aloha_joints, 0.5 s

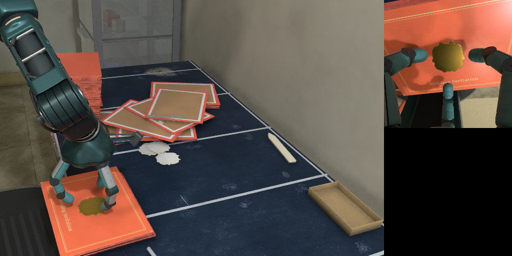R joints 79 -12 73 31 -89 44, 161 -122 451, 0 0 -100, -67 -75 0, 69, tips 0 -42 149, 37 21 149, -37 22 149. Torso joints 544. Camera -8 -776 972, 45 75 -48, 87 -49 6
[1.381, -0.206, 1.277, 0.537, -1.545, 0.772, 0.46, 0.000, -0.042, 0.149, 0.037, 0.021, 0.149, -0.037, 0.022, 0.149, 0.544]

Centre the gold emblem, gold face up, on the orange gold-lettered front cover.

[1.381, -0.303, 1.630, 0.548, -1.765, 0.904, 0.64, 0.000, -0.055, 0.152, 0.048, 0.027, 0.153, -0.048, 0.027, 0.153, 0.544]
